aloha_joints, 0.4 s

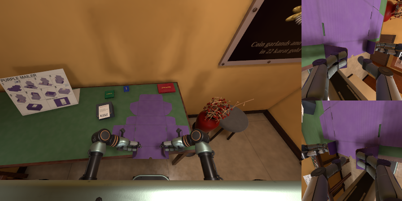R joints -17 0 106 42 -89 89, 321 -83 86, 0 66 -75, 0 -75 -66, 26, tips 0 -23 146, 12 20 146, -12 21 146. L joints -17 1 106 43 -89 89, 320 85 87, 0 -67 -74, 0 -74 67, 27, tips 0 23 146, 12 -20 147, -12 -21 147. Torso joints 883. Base. Head 0 53. Camera 125 0 817, 60 0 -80, 0 -100 0
[-0.296, 0.015, 1.848, 0.748, -1.554, 1.556, 0.21, 0.000, 0.023, 0.146, 0.012, -0.020, 0.147, -0.012, -0.021, 0.147, -0.298, 0.005, 1.851, 0.732, -1.551, 1.558, 0.21, 0.000, -0.023, 0.146, 0.012, 0.020, 0.146, -0.012, 0.021, 0.146, 0.883, 0.000, 0.000, 0.000, 0.001, 0.924]

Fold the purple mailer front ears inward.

[-0.277, -0.069, 1.711, 0.671, -1.476, 1.466, 0.22, 0.000, 0.024, 0.145, 0.012, -0.022, 0.147, -0.012, -0.022, 0.147, -0.277, -0.078, 1.713, 0.658, -1.474, 1.471, 0.22, 0.000, -0.023, 0.146, 0.012, 0.022, 0.146, -0.012, 0.021, 0.147, 0.883, 0.000, 0.000, 0.000, 0.001, 0.924]
